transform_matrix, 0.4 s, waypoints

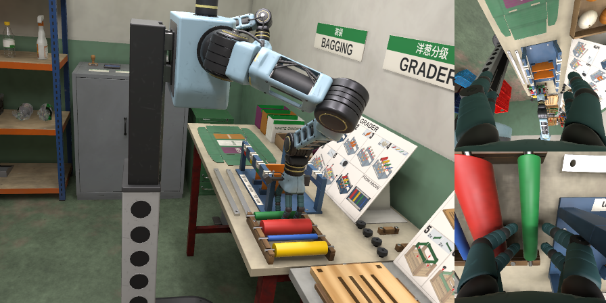R 322 -135 37, 0 0 -100, -2 100 0, 36, tips 19 -26 131, 19 26 131, -19 26 131, -19 -25 131. L 334 369 360, -8 -38 -92, 98 -21 0, 112, tips 19 66 131, 19 -66 131, -19 -66 131, -19 66 131. Base. Camera -126 -1148 620, 22 91 -35, 98 -20 10
right matrix: -1.000 -0.021 -0.003 0.322 -0.021 1.000 0.000 -0.135 0.003 0.000 -1.000 0.037; gripper: 0.036; thumb: 0.019 -0.026 0.131; index: 0.019 0.026 0.131; middle: -0.019 0.026 0.131; ring: -0.019 -0.025 0.131
left matrix: 0.192 0.978 -0.080 0.334 0.899 -0.208 -0.385 0.369 -0.393 0.002 -0.920 0.360; gripper: 0.112; thumb: 0.019 0.066 0.131; index: 0.019 -0.066 0.131; middle: -0.019 -0.066 0.131; ring: -0.019 0.066 0.131
base: 0.000 0.000 0.000

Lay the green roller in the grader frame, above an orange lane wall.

right matrix: -1.000 -0.021 -0.002 0.322 -0.021 1.000 0.001 -0.135 0.002 0.001 -1.000 0.033; gripper: 0.034; thumb: 0.019 -0.024 0.131; index: 0.019 0.024 0.131; middle: -0.019 0.023 0.131; ring: -0.019 -0.024 0.131
left matrix: 0.192 0.978 -0.079 0.334 0.899 -0.208 -0.385 0.369 -0.393 0.003 -0.920 0.360
